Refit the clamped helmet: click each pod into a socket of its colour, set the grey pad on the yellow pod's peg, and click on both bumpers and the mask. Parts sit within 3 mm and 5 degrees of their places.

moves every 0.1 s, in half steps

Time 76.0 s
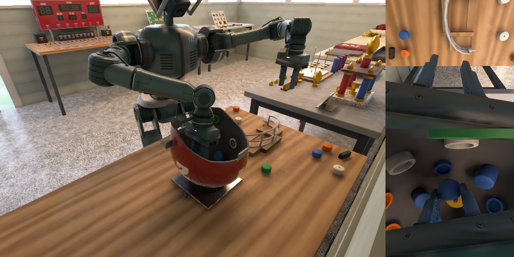C530 R505613388493598481442512580034e435542410 L593574460500600500451500587040e602529534

R497526483487498507500
R500510494
R500502500500500500500
hold
R500502500
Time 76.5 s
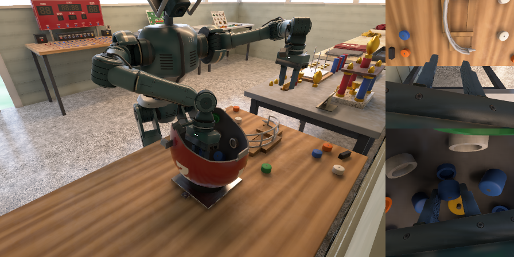C530 R504615387492597478441513580034e437543411 L593574460500600500451500587040e602529534

R497508497
R493514493
R491514492501500499500
R494510494
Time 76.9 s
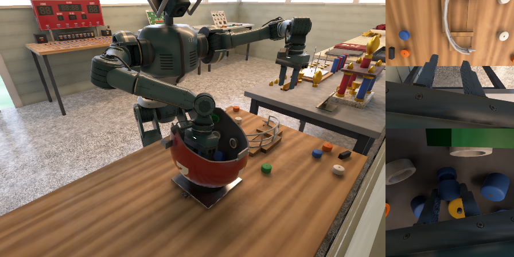C530 R503618386492597478441513580034e436544410 L593574460500600500451500587040e602529534

R494508494
R493508493
R493510493
R493512493
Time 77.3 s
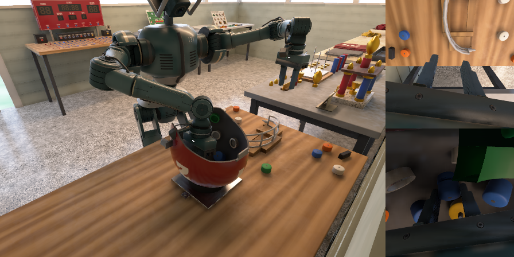C530 R502619385493597479441513580034e435545410 L593574460500600500451500587040e602529534

R487516490
R484522488
R487522487
R483526486
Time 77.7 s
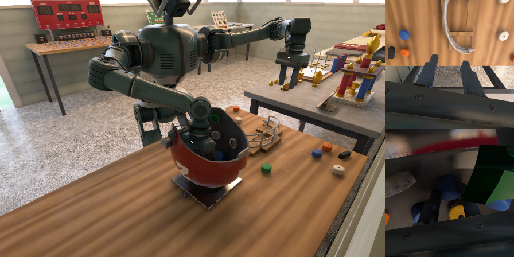C530 R502620384493597478441514579034e434545410 L593574461500600500451500587040e602529534

hold
hold
R487520490
R491514494
